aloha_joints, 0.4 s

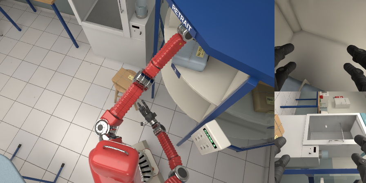R joints 60 -8 -102 73 20 18 37, 315 377 887, -17 99 -1, -1 0 100, 117, tips 18 -66 146, 18 66 147, -18 66 147, -18 -66 147. L joints 114 23 -38 25 -116 71 -125, 801 349 1413, 84 -29 -45, -42 -89 -21, 90, tips 18 53 146, 18 -53 147, -18 -53 147, -18 53 147. Torso joints 421. Camera 169 -59 2206, 12 39 -91, 91 -41 -6
[1.998, 0.398, -0.671, 0.440, -2.029, 1.244, -2.181, 0.71, 0.018, 0.053, 0.146, 0.018, -0.053, 0.147, -0.018, -0.053, 0.147, -0.018, 0.053, 0.147, 1.041, -0.132, -1.780, 1.274, 0.349, 0.322, 0.641, 0.93, 0.018, -0.066, 0.146, 0.018, 0.066, 0.147, -0.018, 0.066, 0.147, -0.018, -0.066, 0.147, 0.421]

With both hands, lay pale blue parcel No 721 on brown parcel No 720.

[1.888, 0.425, -0.678, 0.572, -2.028, 1.200, -2.102, 0.71, 0.018, 0.053, 0.146, 0.018, -0.052, 0.146, -0.018, -0.053, 0.147, -0.018, 0.053, 0.146, 1.041, -0.132, -1.780, 1.274, 0.349, 0.322, 0.641, 0.92, 0.018, -0.065, 0.146, 0.018, 0.066, 0.147, -0.018, 0.066, 0.147, -0.018, -0.066, 0.147, 0.421]
